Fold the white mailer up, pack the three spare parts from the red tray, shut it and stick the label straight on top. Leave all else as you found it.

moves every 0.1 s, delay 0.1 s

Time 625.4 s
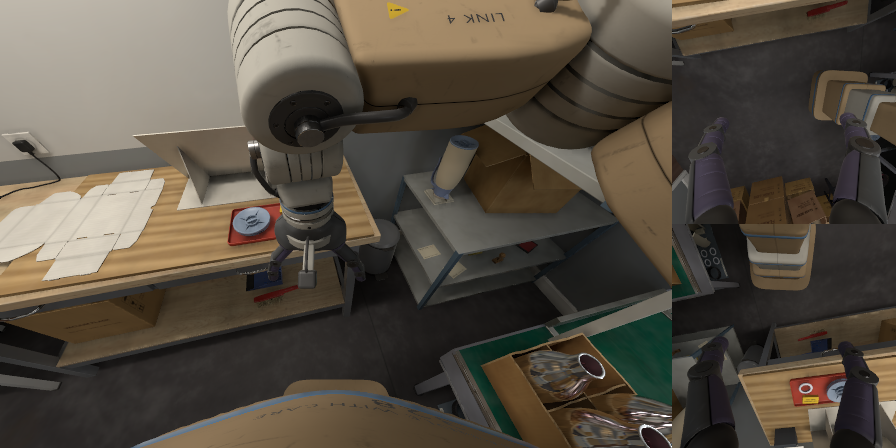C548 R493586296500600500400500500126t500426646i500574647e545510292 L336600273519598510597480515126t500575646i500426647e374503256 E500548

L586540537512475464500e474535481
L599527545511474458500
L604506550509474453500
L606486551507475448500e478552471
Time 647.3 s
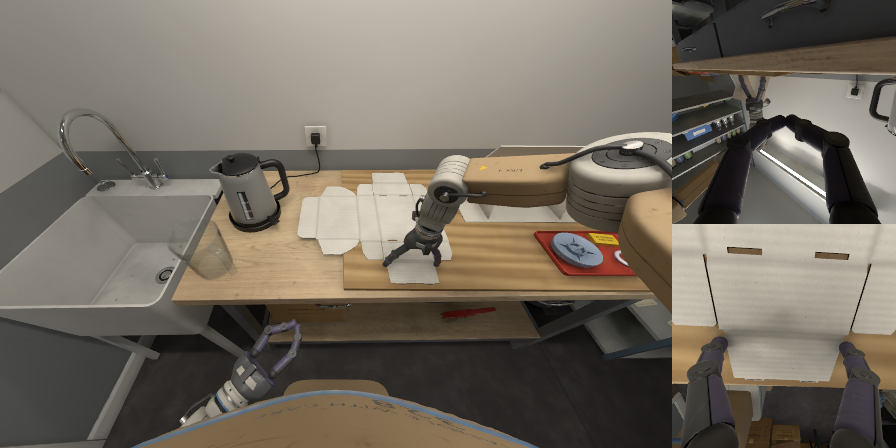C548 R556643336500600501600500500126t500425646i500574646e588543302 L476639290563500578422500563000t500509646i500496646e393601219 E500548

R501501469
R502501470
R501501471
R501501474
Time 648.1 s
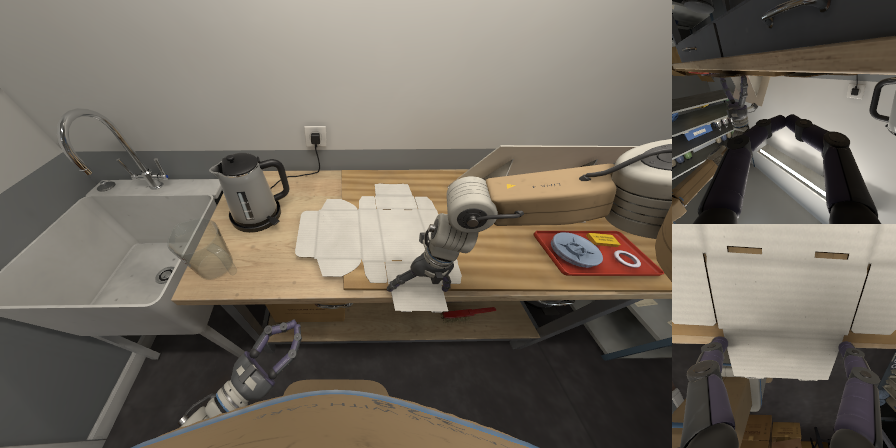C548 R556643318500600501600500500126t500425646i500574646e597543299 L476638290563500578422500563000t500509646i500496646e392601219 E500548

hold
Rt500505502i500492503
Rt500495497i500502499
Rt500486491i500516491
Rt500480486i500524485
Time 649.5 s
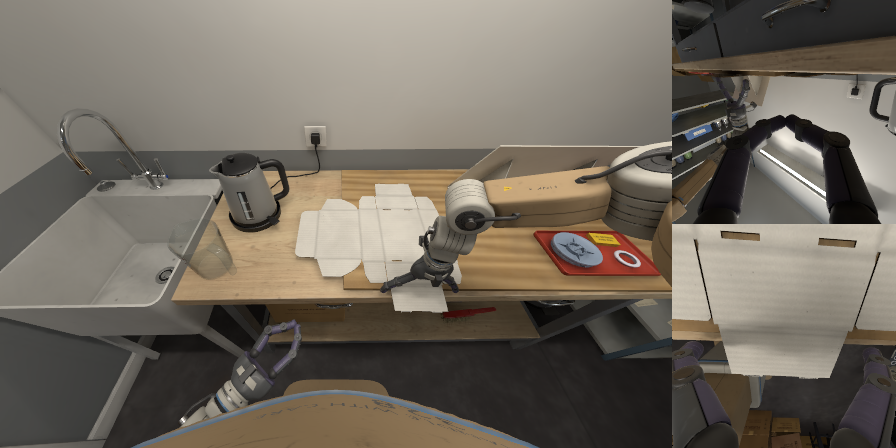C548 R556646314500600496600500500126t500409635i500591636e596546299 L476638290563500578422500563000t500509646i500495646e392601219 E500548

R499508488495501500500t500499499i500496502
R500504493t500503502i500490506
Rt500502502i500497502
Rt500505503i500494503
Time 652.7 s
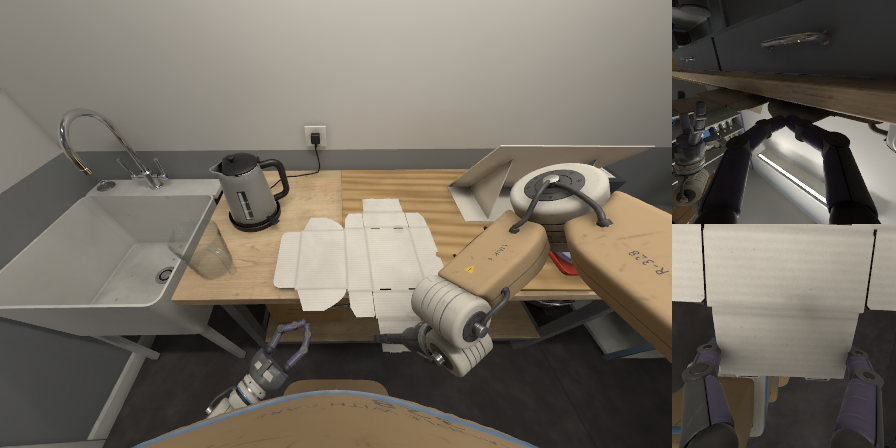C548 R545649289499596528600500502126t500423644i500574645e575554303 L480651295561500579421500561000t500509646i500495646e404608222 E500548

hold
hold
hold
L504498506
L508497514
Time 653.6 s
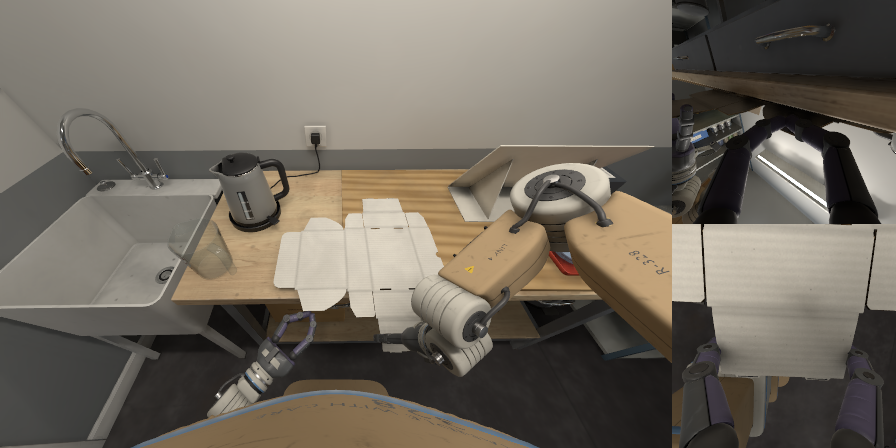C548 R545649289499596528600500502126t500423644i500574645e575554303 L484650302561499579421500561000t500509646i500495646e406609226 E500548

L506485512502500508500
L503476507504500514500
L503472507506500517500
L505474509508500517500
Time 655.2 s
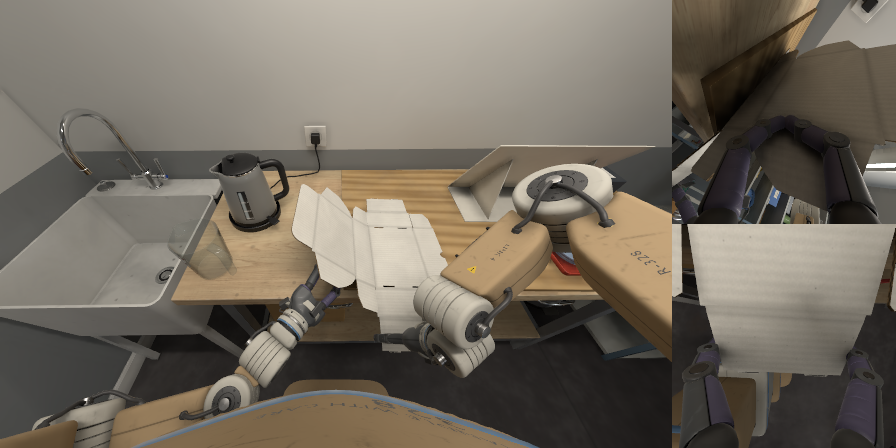C548 R545649288498596528600502500126t500424644i500575645e576554303 L502623320555512583457419540000t500507644i500496645e412610244 E500548

L520488503508503517500
L521489501507504517500i500502499
L521490500506504517500t500496498i500508496
L521491499506504518500t500485492i500522486
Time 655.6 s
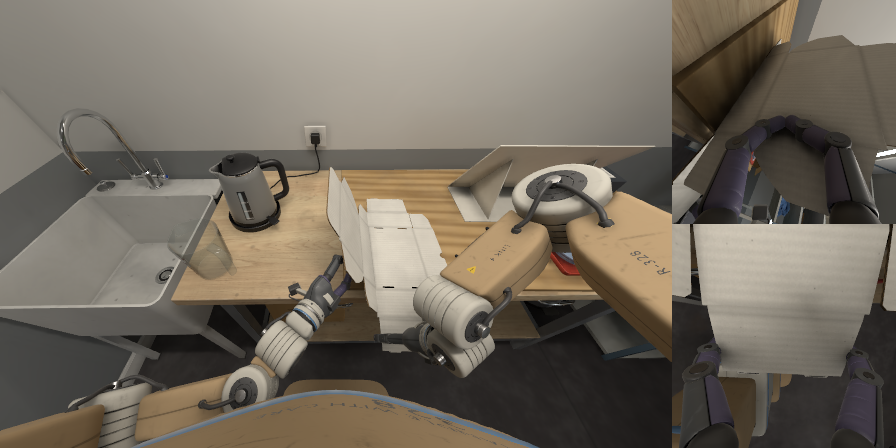C548 R545649288498596528600502500126t500424645i500575645e576554303 L511618322555517582481407532000t500509644i500495646e419610249 E500548

L521496500505505518500t500477485i500534474
L521501499504506518500t500483489i500527481e516494521
L520504499504506517500t500506502i500495503e515490529
L519506500504506517500t500508503i500494503e514487532
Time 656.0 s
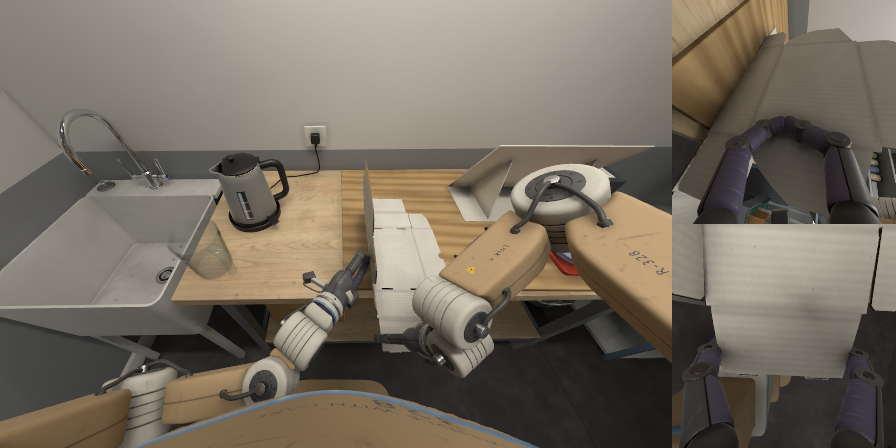C548 R545649288499596528600501501126t500424645i500575645e575554303 L521617322555526579512404524000t500507643i500496644e428608258 E500548

L518512501505506518500t500508502e515485532
L515518502505505518500t500504501i500497501e514484529
L511524503505505518500i500500501e512484526
L508526503504505518500i500502500e511484523
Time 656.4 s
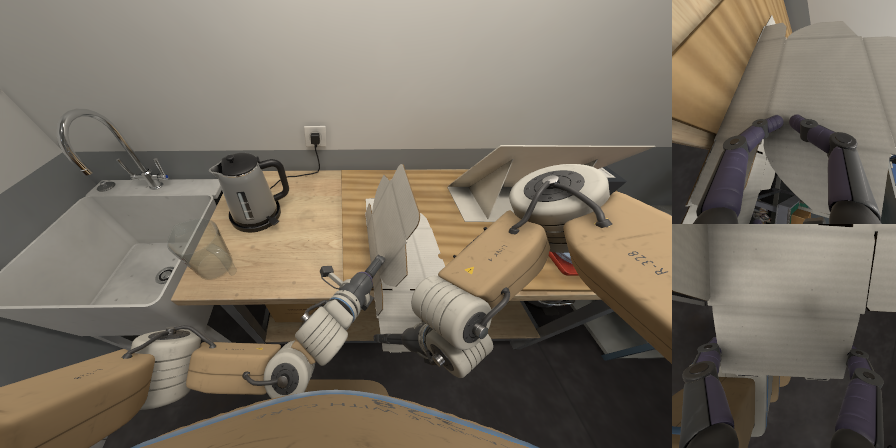C548 R545649288499596528600501501126t500424645i500575645e575554302 L528624323553534577538409514007t500515645i500491647e435602270 E500548

L507522503504505517500t500499498i500507496e512484522
L507516503505505517500t500487494i500522487e513483522
L507510501504505518500t500477488i500533476e513481521
L507506500502505518500t500477487i500529477e512481518
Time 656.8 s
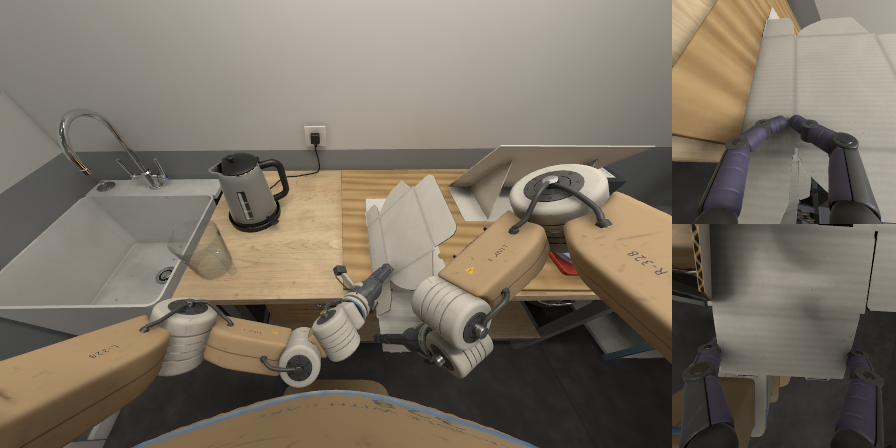C548 R545649288499596528600501501126t500424645i500575645e575554303 L531632325550541577560420504000t500513644i500501642e441594279 E500548

L503504500500503512500t500479489i500522484e506489510
Lt500485493i500513491
Lt500492496i500505497
Lt500499500i500496502
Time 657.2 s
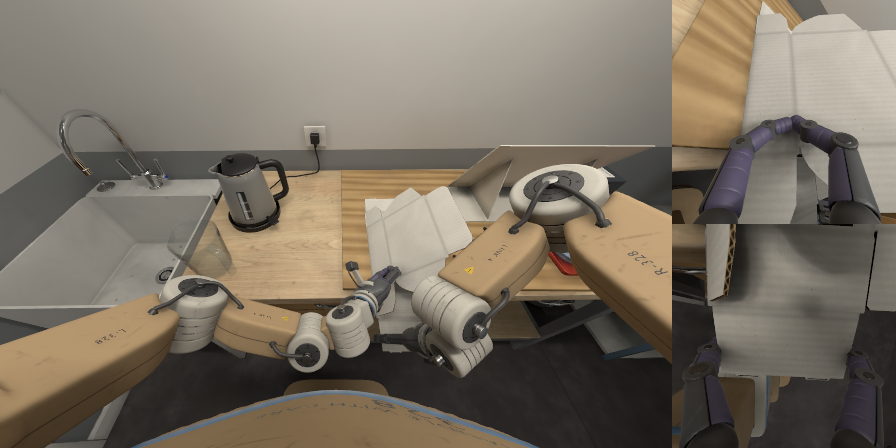C548 R545649288499596528600501501126t500424645i500575645e575554302 L533634325546547575571429500000t500514644i500503641e442591282 E500548

Lt500503501i500491504
hold
L499499500500500500500t500490495i500510494
Lt500479490i500526482
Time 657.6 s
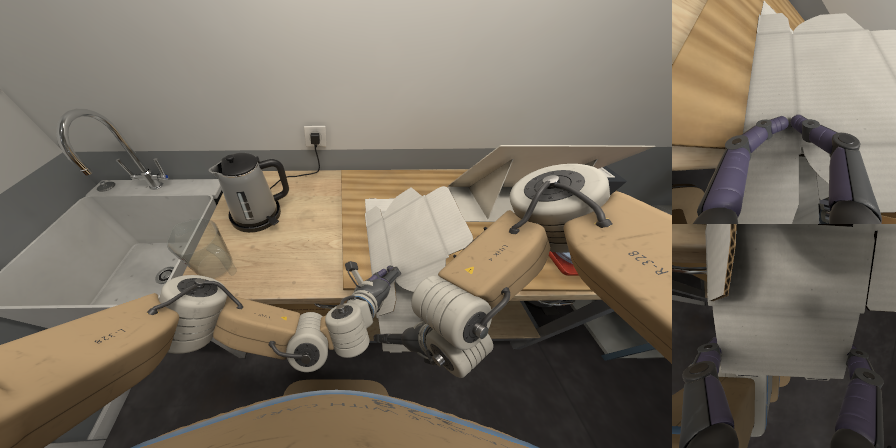C548 R545649288499596528600501501126t500424645i500575645e575554302 L533634325546547575571429501004t500516644i500496644e442591282 E500548

Lt500474486i500530477
Lt500477488i500524482
Lt500483492i500515490
Lt500490496i500507496
Lt500497499i500499501
Lt500504501i500490505
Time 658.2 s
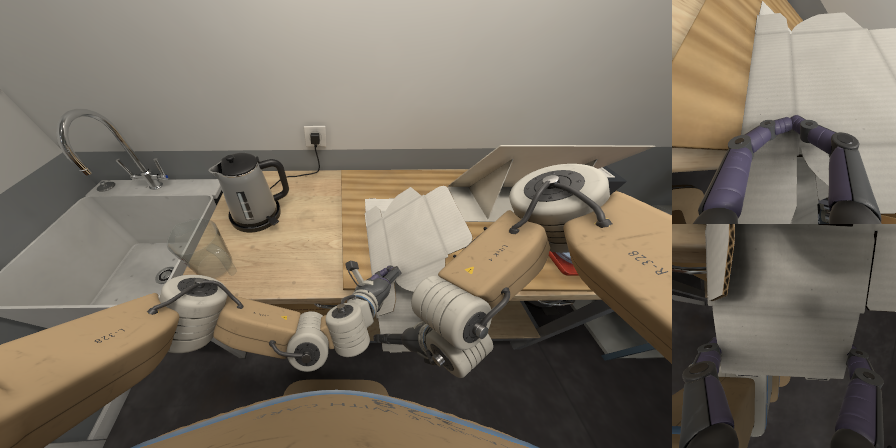C548 R545649288499596528600501501126t500424645i500575645e575554302 L533634325547547575571429500000t500514644i500502641e442591282 E500548

hold
L498500499t500495498i500503498
Lt500483492i500522485
L497499499499499495500t500475487i500531476e496499502
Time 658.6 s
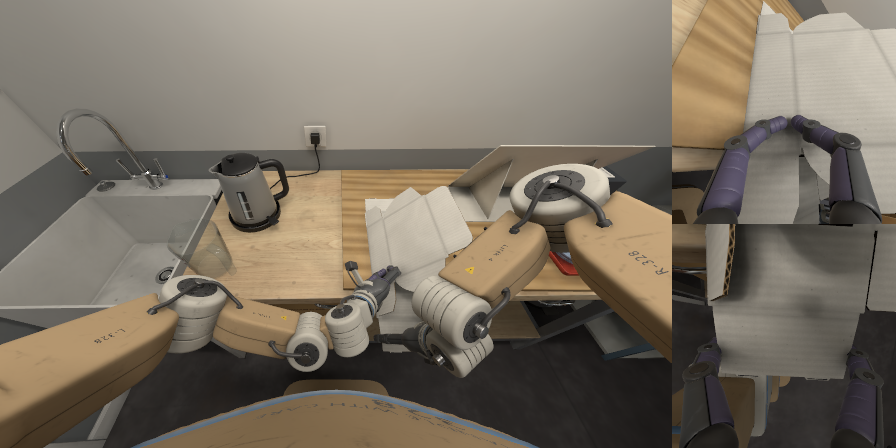C548 R545649288499596528600501501126t500424645i500575645e575554302 L533634325546547575571429500000t500516644i500499642e442591282 E500548

L491498498497497488500i500524482e490498504
L487498498496496483500t500483492i500514491e485502501
L486498498496496481500t500489495i500506497
L486499499497496481500t500496499i500497502
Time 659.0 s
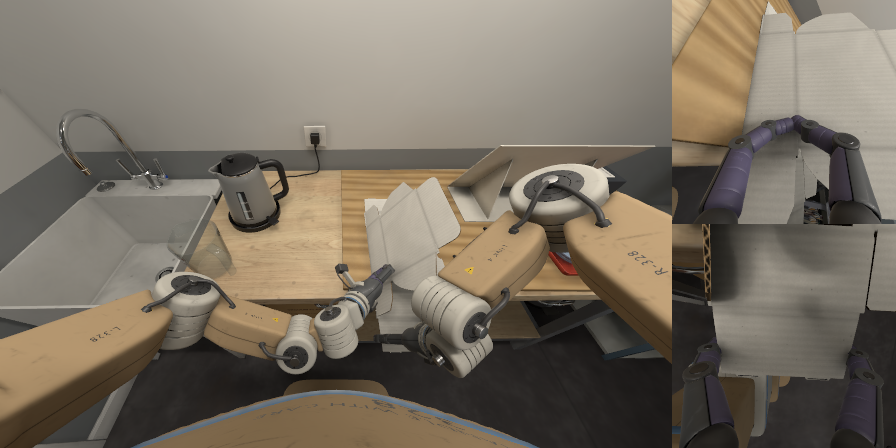C548 R545649288499596528600501501126t500424645i500575645e575554302 L530633325552540575556417506000t500515643i500504639e439591283 E500548

L487499499497496482500t500503501i500488505
L487499499496496481500i500489505
L488500499495495481500t500490496i500507496
L489501499495495481500t500478490i500526483
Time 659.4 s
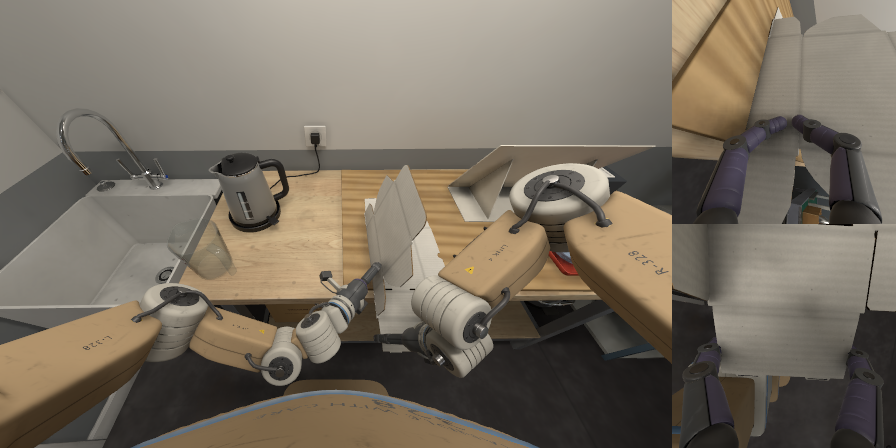C548 R545649288499596528600501501126t500424645i500575645e575554302 L525632325558528577528405514004t500517644i500496643e432596278 E500548

L489502498495494482500t500474486i500531477e493513483
L488504498495494482500t500476487i500522483
L489504498495495482500t500482491i500513491
L490505497494495483500t500489495i500505497
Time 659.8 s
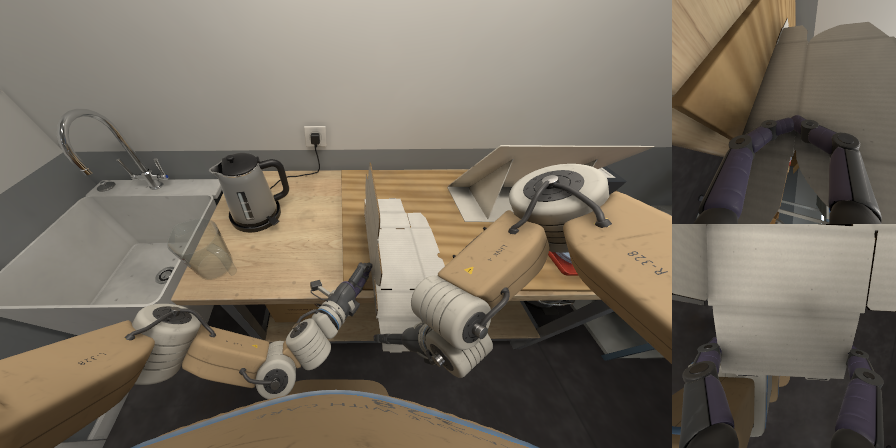C548 R545649288499596528600500501126t500424645i500575645e575554303 L521633325558519579503402521000t500515643i500505639e430600274 E500548

L491506496492495482500t500496499i500497502
L491506496492496483500t500503501i500488506
L491505495492496483500
L491504495491496483500t500490496i500507496
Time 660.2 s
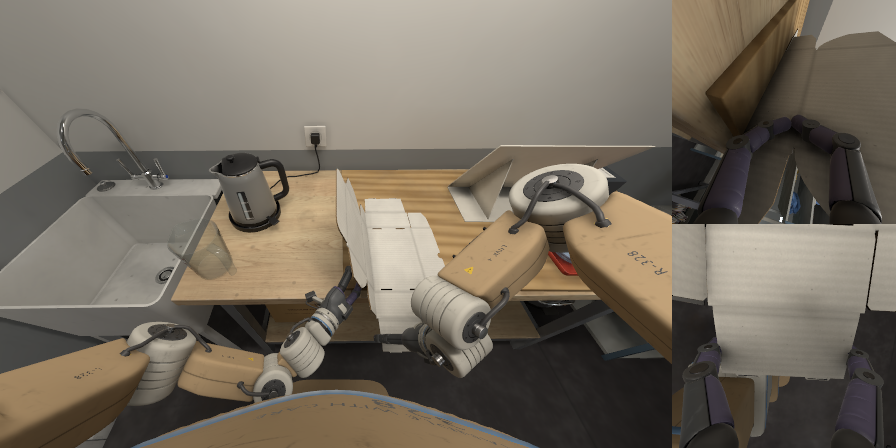C548 R545649288499596528600500501126t500424645i500575645e575554302 L516635323557512582474409532005t500517645i500496644e428604266 E500548

L492504494491496483500t500478489i500526482
L492503493490497485500t500476487i500531477
L492503492488497486500t500483491i500523484
L492503492487498486500t500490495i500514491
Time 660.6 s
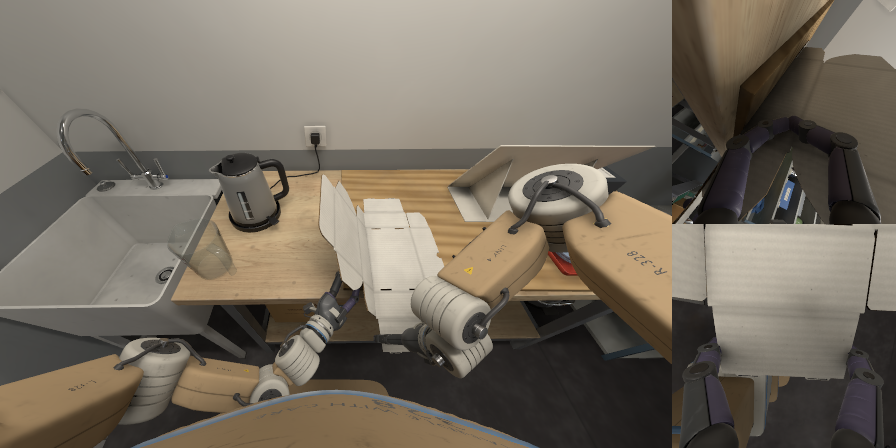C548 R545649288499596528600500502126t500424645i500575645e575554303 L514637321555512582455421541000t500511642i500501641e427606262 E500548

L492503491487498486500t500496498i500506497
L492502484489499488500t500503501i500497502
L493501474493499492500t500506502i500492504
L494500464497499496500e495505484
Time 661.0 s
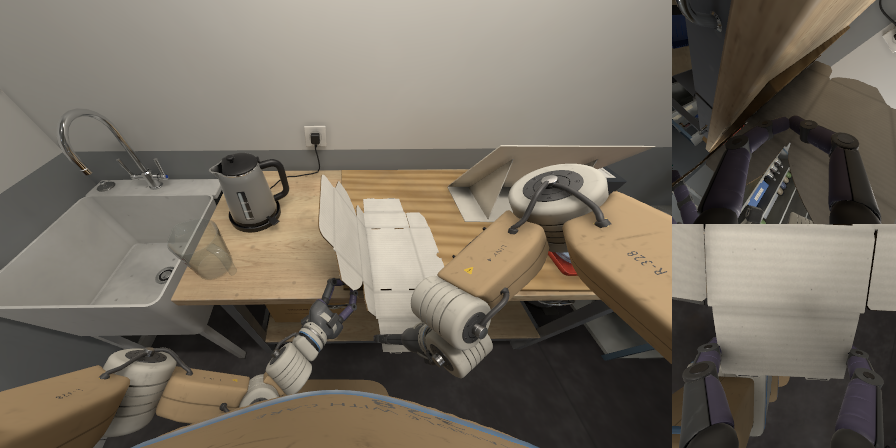C548 R545649288499596528600500502126t500424645i500575645e575554302 L510639314556516581440440553000t500515643i500498643e421608257 E500548

L494499458t500497499i500503498
L494499455t500484493i500521487
L494499454t500475487i500533476e494508464
L496499466t500480489i500527480e494506468
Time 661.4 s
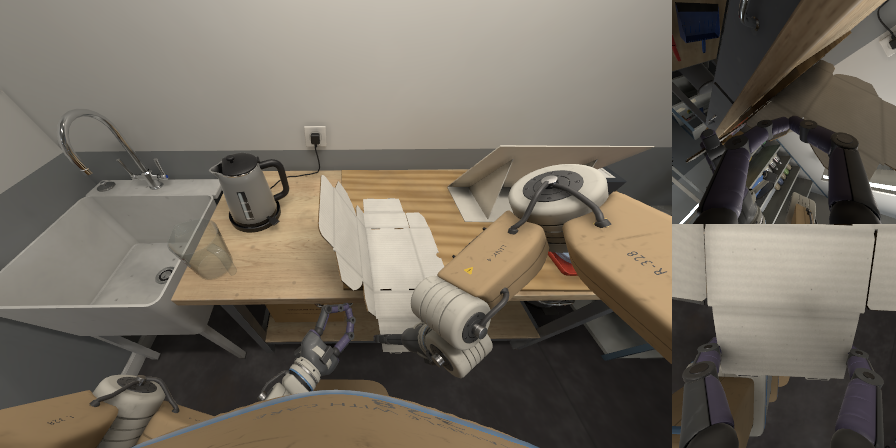C548 R545649288499596528600500502126t500424645i500575645e575554303 L507639296556516581439441553000t500511642i500501641e419611246 E500548

L498499484t500487493i500518488
Lt500493497i500510495
Lt500500499i500501500
Lt500507502i500492504
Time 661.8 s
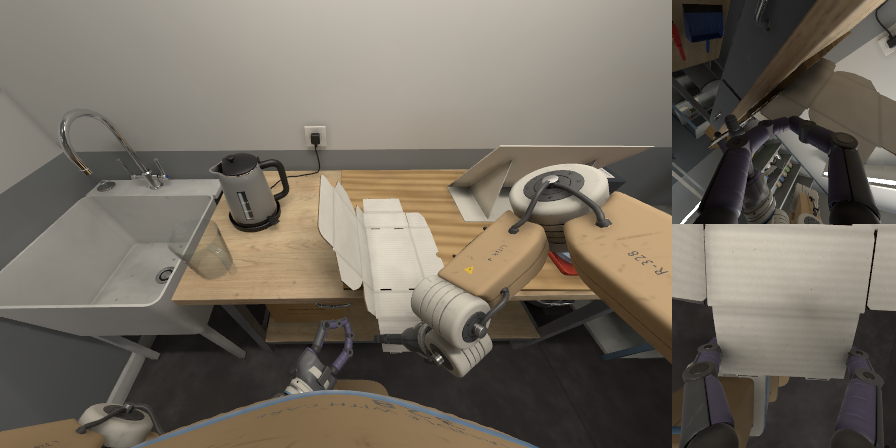C548 R545649288499596528600500502126t500424645i500575645e575554303 L507639292556516582439441553000t500512643i500500641e419612242 E500548

Li500492504
Lt500503501i500495502
Lt500489496i500514492
Lt500477489i500529480
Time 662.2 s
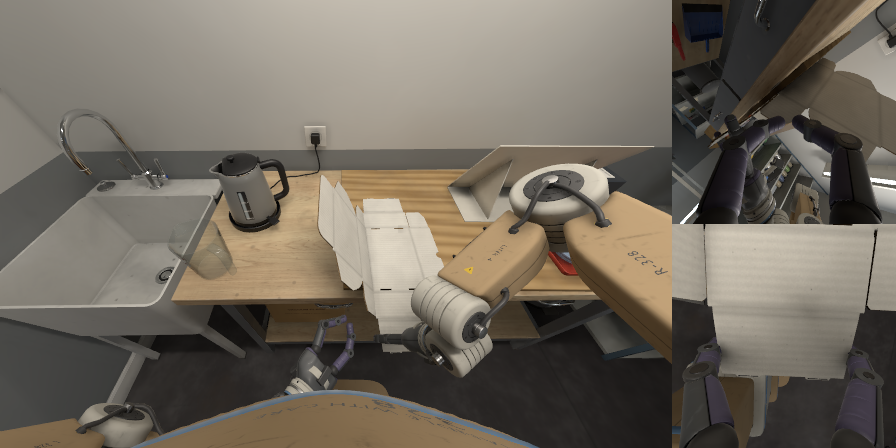C548 R545649288499596528600500502126t500424645i500575645e575554303 L507639292556516582439441553001t500515643i500497643e419612242 E500548

Lt500476488i500530478
Lt500484492i500522486
Lt500491495i500514492
Lt500498499i500505498
Lt500504501i500496502
Lt500506502i500492504
hold
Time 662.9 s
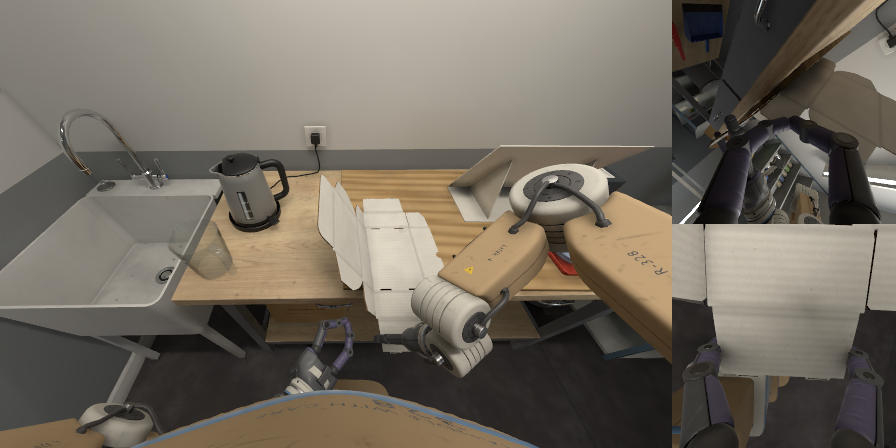C548 R545649288499596528600500502126t500424645i500575645e575554303 L507639292556516582439441553000t500513643i500500642e419612242 E500548

Lt500493497i500509495
Lt500480490i500526482
Lt500476487i500532476
Lt500482491i500524483
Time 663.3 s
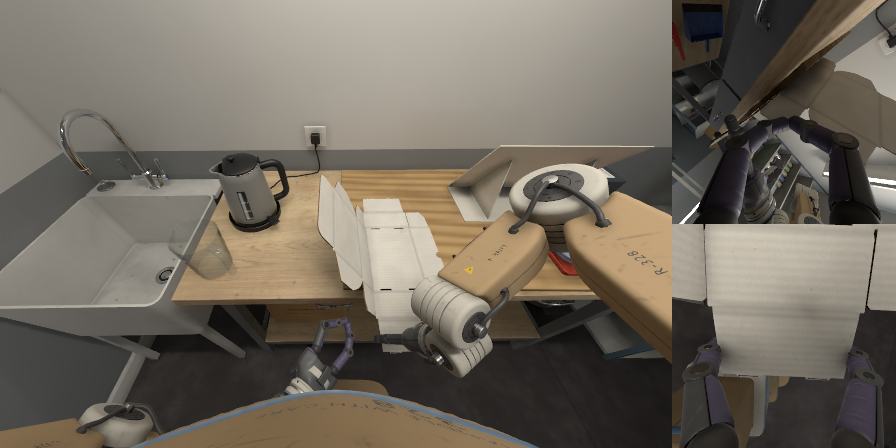C548 R545649288499596528600500502126t500424645i500575645e575554303 L507639292556516582439441553000t500511642i500501641e419612242 E500548

Lt500489495i500516491
Lt500496498i500507496
Lt500502501i500499501
Lt500507502i500492504
Lt500506502
Lt500499500i500500501
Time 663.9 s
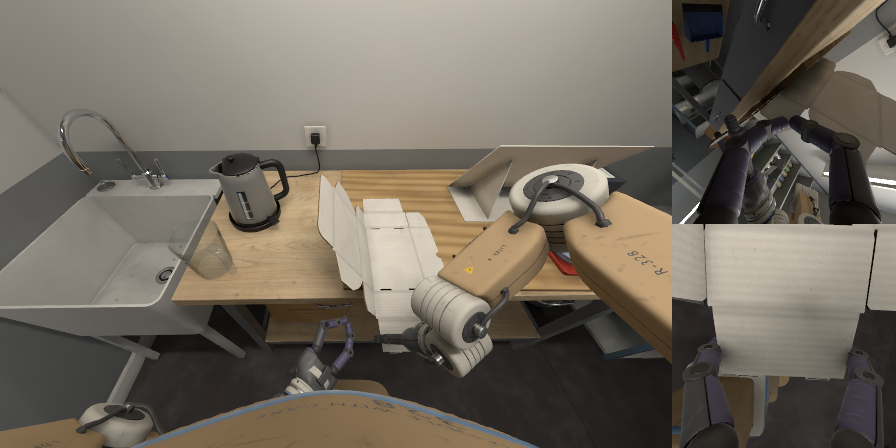C548 R545649288499596528600500502126t500424645i500575645e575554303 L507639292556516582439441553006t500517644i500495644e419612242 E500548

Lt500486494i500518489
Lt500476488i500532478
Lt500479489i500528479
Lt500486493i500520486
Lt500492496i500512493
